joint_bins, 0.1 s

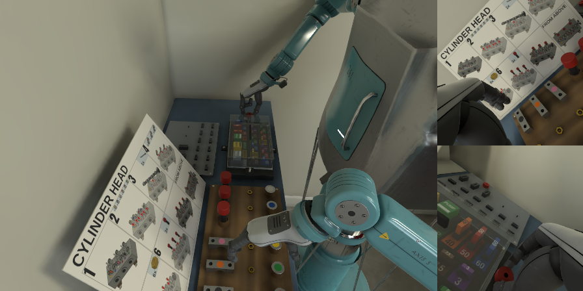R joints 1 81 -49 116 4 -24 87, 325 -359 57, 0 18 -98, 100 1 0, 11, tips 15 29 124, 15 64 126, 7 45 63. L joints -20 28 1 144 16 -83 22, 306 274 147, -3 0 -100, -100 0 3, 96, tips 15 12 123, 21 -106 124, 4 -106 125. Torso joints 414. Base. Camera 374 547 647, 6 -76 -64, -100 -8 0

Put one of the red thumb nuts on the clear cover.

128 127 128 127 128 128 127 0 128 128 128 128 128 128 128 128 129 128 128 128 128 128 128 128 255 128 128 128 128 128 128 128 128 128 128 128 128 128
